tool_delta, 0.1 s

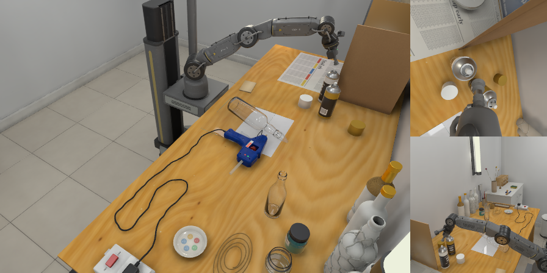R 634 674 1256, 47 88 -11, 72 -45 -53, 40. Base. Camera 902, 0 67 74, 100 0 0

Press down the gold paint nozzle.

R464515483498497506500
